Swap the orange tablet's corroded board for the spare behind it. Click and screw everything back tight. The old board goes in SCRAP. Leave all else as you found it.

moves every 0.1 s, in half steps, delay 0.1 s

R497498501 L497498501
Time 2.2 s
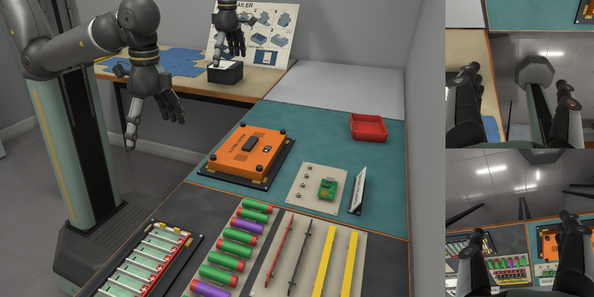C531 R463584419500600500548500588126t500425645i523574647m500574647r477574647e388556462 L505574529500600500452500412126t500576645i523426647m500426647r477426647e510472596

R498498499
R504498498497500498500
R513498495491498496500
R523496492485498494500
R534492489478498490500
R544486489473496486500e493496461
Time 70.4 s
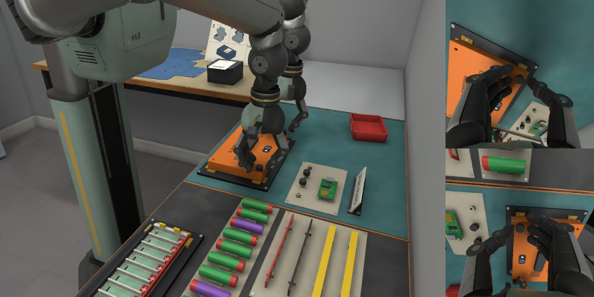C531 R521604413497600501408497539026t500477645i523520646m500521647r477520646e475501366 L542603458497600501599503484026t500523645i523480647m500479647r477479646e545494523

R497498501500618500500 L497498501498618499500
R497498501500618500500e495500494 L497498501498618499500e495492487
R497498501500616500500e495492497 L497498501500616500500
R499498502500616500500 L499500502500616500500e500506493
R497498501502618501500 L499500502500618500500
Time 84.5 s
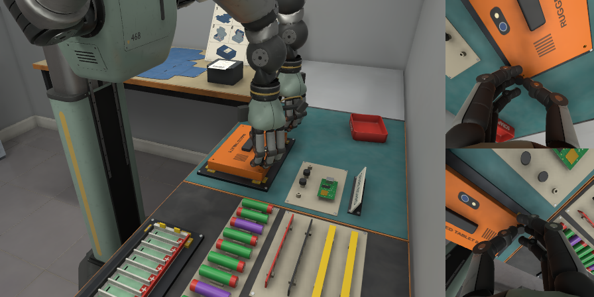C531 R523601412500600498522498402011t500487644i523504645m500516647r477503645e475486373 L543600456501600497456503590011t500514644i523495645m500485647r477497645e548501526

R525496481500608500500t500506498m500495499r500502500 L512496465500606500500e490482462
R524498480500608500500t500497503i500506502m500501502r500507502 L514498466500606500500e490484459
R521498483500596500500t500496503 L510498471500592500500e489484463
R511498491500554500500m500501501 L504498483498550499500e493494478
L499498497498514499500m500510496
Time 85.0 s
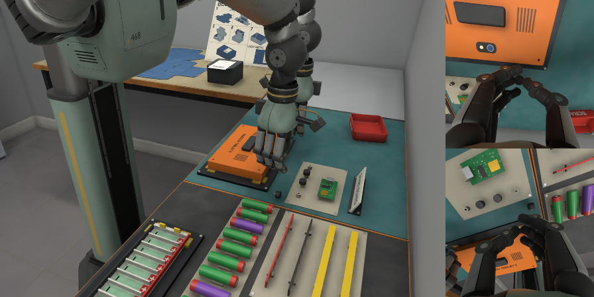C531 R530600407498600498431497428001t500491644i523508646m500509646r477508646e476493371 L546599447498600498547503588011t500514644i523495645m500485647r477497645e545496516

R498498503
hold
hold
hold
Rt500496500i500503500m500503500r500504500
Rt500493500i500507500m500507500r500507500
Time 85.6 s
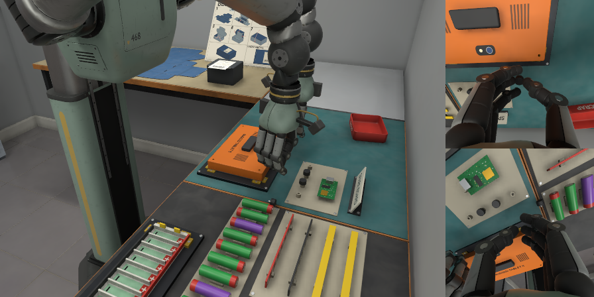C531 R530600407498600498427497432002t500489645i523510647m500509646r477509647e476493371 L546599446499600497553503585011t500514644i523495645m500485647r477497645e545496516

Rt500490500i500509500m500510500r500510500
Ri500508500r500508500
Rt500494500m500505500
hold
hold
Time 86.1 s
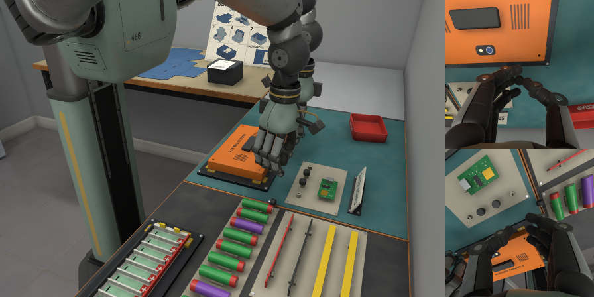C531 R530600407498600498427497432022t500479645i523519647m500519646r477519647e476493371 L546599446499600497552503585011t500514644i523495645m500485647r477497645e545496516

hold
R495498504500524500500
R488496506500566500500
R483496510500592500500
R482498512502600501500
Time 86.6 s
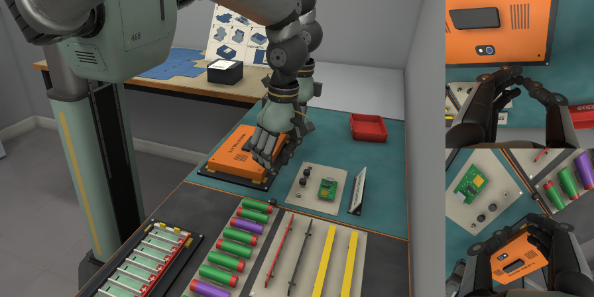C531 R529600407498600499409497459025t500478645i523520647m500520646r477520647e476495369 L546599446499600497552503585011t500514644i523495645m500485647r477497645e545496516

R483498510502602501500e496518488
R483496510500602500500
R484496513500602500500 L499498502
R482498512502602501500e494514488
R483498510502602501500e493496495 Lt500495499m500511496
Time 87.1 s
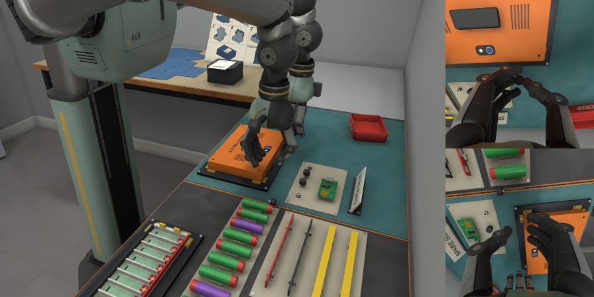C531 R524599411498600502415497552025t500478645i523520647m500520646r477520647e474500365 L546599446499600497552503585011t500514644i523495645m500485647r477497645e545496516

R483500510500602500500e495502494
R485504511500596500500e497518491
R489510509502582501500e500520493
R491510506502556501500e501508498
R496504502500526500500e504498505
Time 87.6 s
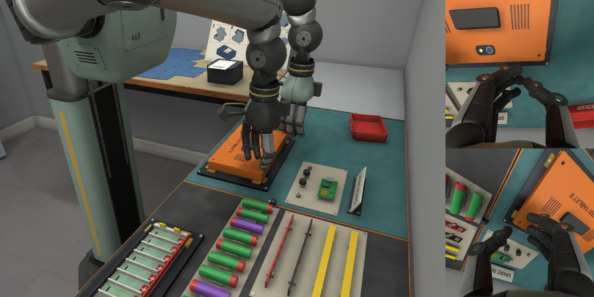C531 R521601413500600503483497599025t500478645i523520647m500520646r477520647e472503362 L546599446499600497552503585011t500515645i523495645m500486647r477497645e545496516

hold
hold
Ri500501500m500501501r500501500
Rt500492503i500512503m500508503r500512503
Rt500475505i500538503m500525505r500538503
Rt500462503i500565492m500541502r500565492
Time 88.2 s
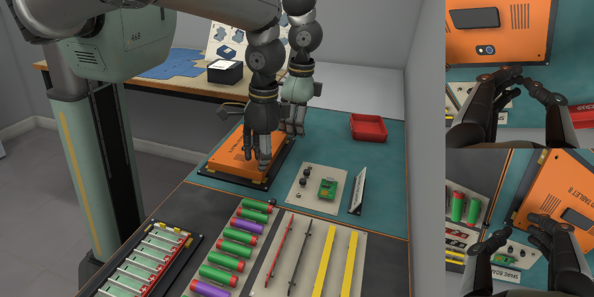C531 R521601413500600503490497599028t500476646i523523647m500522648r477523648e472502363 L546599446499600497552503585011t500515645i523495645m500486647r477497645e545496516

Rt500458498i500566481m500543497r500566481
Rm500530495
Rt500479495
Ri500508494r500508493
hold
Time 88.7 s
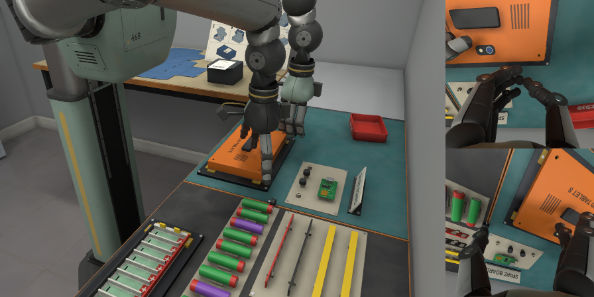C531 R521601413500600503490497599124t500431647i523599633m500572647r477599633e472502363 L546599446499600497552503585011t500515645i523495645m500486647r477497645e545496516

R497498501500498500500t500499499m500499500 L498498499500506500500
R501498496500490500500t500504500m500495500 L503502485500536500500
R502498489500480500500t500508500m500492500 L510506471500570500500
R503498482500470500500t500510499m500491499 L515508461500588500500e482490446
R502498480500464500500t500510499m500490499 L514506459500592500500e478488441
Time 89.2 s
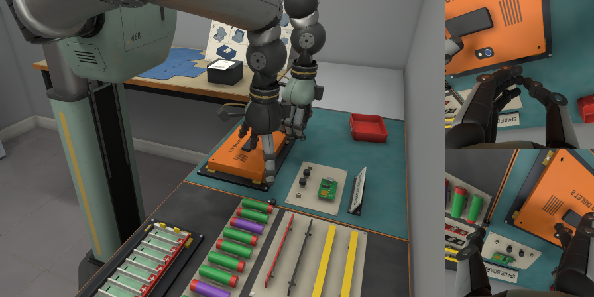C531 R521601412499600503482497598120t500430646i523601631m500568647r477603629e472502362 L548600443498600498574503567011t500515645i523495645m500486647r477497645e544495511

R502498480500464500500t500508499m500490499 L514506459499594497500e476492440
R504498481500464500500t500506500m500490500 L515506461498594499500e477498442
R505498479498462499500t500506500m500490500 L515508461500596500500e480512445
R505498479498462499500t500507500m500489501 L515512461498590499500e487526452
R504498481500462500500t500508499m500488500 L511522466498560499500e493536461
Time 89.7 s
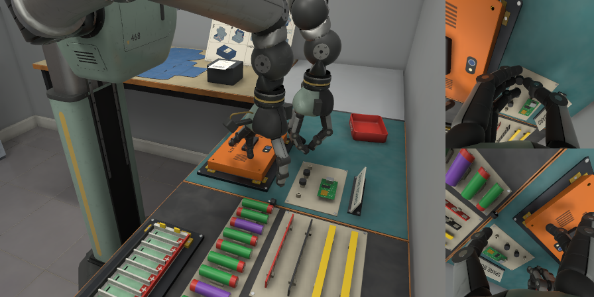C531 R522601406498600502449497586093t500442645i523601631m500552646r477603629e470500362 L552602431497600501599503485011t500515645i523495645m500486647r477497645e537494496

R504498481500462500500t500508500m500488500 L509526477500526500500
R505500479500462500500t500508500m500489500 L502516489
R504500481500462500500t500508500m500489500 L498504499
R504500481500462500500t500509500m500489500
R504500481498464499500t500509500m500488500 L498498503498500499500
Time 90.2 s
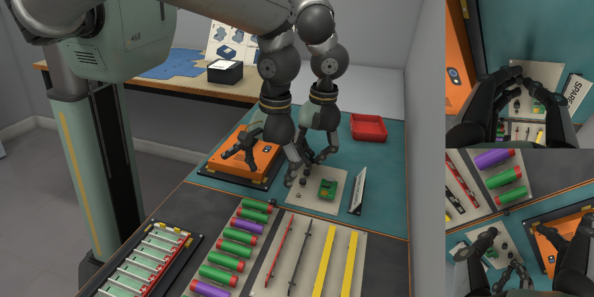C531 R524601399497600502421496562065t500452645i523601631m500535647r477603629e469498361 L554607425497600501591503458011t500515645i523495645m500486647r477497645e536499489

R505502479498472499500t500509500m500495500
R506508477500482500500t500510500m500495500
R503514482500492500500t500511500m500496500
R500516490t500512500
R499514497t500505500
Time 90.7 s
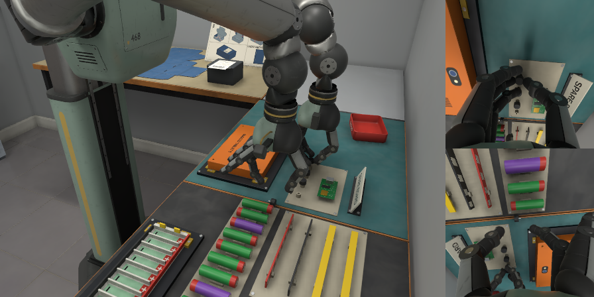C531 R525604393497600502410496542041t500465645i523601631m500524647r477603629e468499361 L554607425498600501591502458011t500515645i523495645m500486647r477497645e536499490

R500512500t500503499i500501499m500493498r500498502 L501498503
Rt500502500i500502498m500499500r500500501
Rt500505500m500501500
Rt500503500i500501499m500498500
Rt500506498i500499501m500492497r500498502
